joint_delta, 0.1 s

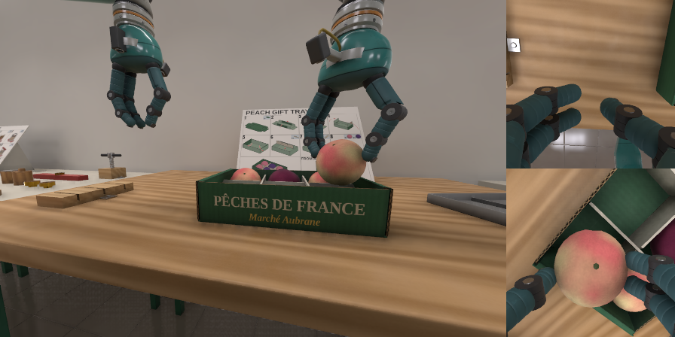R joints 150 57 -101 110 117 -74 29, 455 -55 115, 3 4 -100, 68 73 4, 55, tips 0 -37 145, 12 36 147, -12 35 147. L joints 123 92 -66 112 -68 103 -38, 453 293 171, 1 0 -100, 1 -100 0, 15, tips 0 17 146, 12 -16 147, -12 -15 147. Torso joints 333. Base. Camera 179 20 115, 97 21 -12, 21 -98 0

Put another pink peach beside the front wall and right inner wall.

R479497492514474522512486t500510499i500491499m500493499 L500500500500500500500501t500500500i500500500m500500500
